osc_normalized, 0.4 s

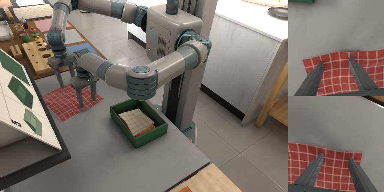R 601 -171 806, -2 7 -100, -97 -24 1, 63. L 570 28 804, 2 -7 -100, 97 23 0, 63. Base. Camera 826 875 1549, -45 -63 -64, -83 55 4

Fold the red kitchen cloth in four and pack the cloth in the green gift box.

[0.162, 0.089, 0.011, -0.061, -0.012, 0.017, 0.16, 0.130, -0.017, 0.023, 0.071, 0.018, -0.077, 0.15, 0.000, 0.000, 0.000]
